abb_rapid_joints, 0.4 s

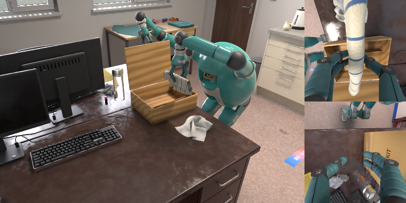R joints 42 100 29 93 129 -115 -55, 392 -393 280, 0 44 -90, 0 90 44, 39, tips 0 -29 145, 12 28 146, -12 28 147. L joints 143 57 -79 91 -64 101 58, 499 87 250, 1 0 -100, 99 -17 1, 23, tips 0 22 145, 12 -19 147, -12 -16 147. Torso joints 322. Base. Camera 1295 1003 810, -48 -71 -51, -83 56 1
T_ROB_R: MoveAbsJ [41.9,100.1,29.0,92.9,129.4,-115.1,-55.4], vmax, fine, tool0;
T_ROB_R: g_MoveTo 39.4;
T_ROB_R: Set_thumb [0.0,-28.8,145.0];
T_ROB_R: Set_index [11.5,27.7,146.4];
T_ROB_R: Set_middle [-11.5,27.7,146.7];
T_ROB_L: MoveAbsJ [143.4,57.5,-78.9,91.5,-64.3,100.8,58.2], vmax, fine, tool0;
T_ROB_L: g_MoveTo 22.9;
T_ROB_L: Set_thumb [0.0,22.3,145.4];
T_ROB_L: Set_index [11.5,-19.1,146.7];
T_ROB_L: Set_middle [-11.5,-16.4,146.5];
Set_torso [322.3];
Set_base [0.0,0.0,0.0];

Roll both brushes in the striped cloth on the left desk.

T_ROB_R: g_MoveTo 39.3;
T_ROB_R: Set_thumb [0.0,-28.7,145.1];
T_ROB_R: Set_index [11.5,27.5,146.4];
T_ROB_R: Set_middle [-11.5,27.5,145.9];
T_ROB_L: MoveAbsJ [141.8,52.3,-76.8,87.2,-66.5,101.2,42.6], vmax, fine, tool0;
T_ROB_L: g_MoveTo 8.4;
T_ROB_L: Set_thumb [0.0,1.4,137.0];
T_ROB_L: Set_index [11.5,-1.7,140.4];
T_ROB_L: Set_middle [-11.5,-0.4,140.1];
Set_base [0.0,0.1,0.0];
